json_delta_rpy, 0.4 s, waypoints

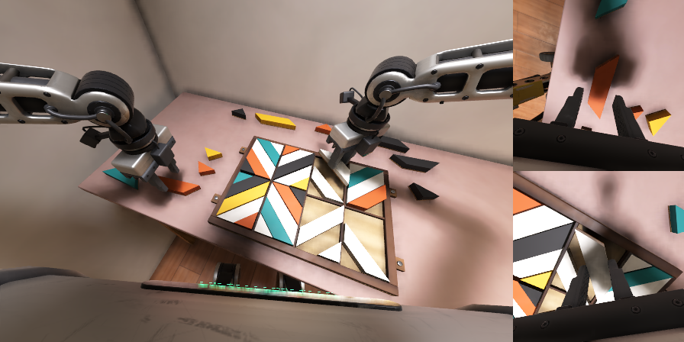R 406 -193 59, 0 0 -100, 44 -90 0, 30. L 324 238 60, 0 0 -100, 99 -17 0, 45. Base. Head 4 55. Camera 112 5 414, 57 4 -82, 7 -100 0

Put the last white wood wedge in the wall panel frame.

{"right": {"position": {"x": -0.1, "y": 0.4, "z": -3.4}, "rotation": {"roll": 0.0, "pitch": 0.0, "yaw": -0.4}, "grip": 0.00}, "left": {"position": {"x": 0.0, "y": 0.0, "z": -3.0}}, "base": {"forward": 0.0, "left": -0.1, "turn_left": 0.0}, "head": {"pan": 0.0, "tilt": -0.1}}
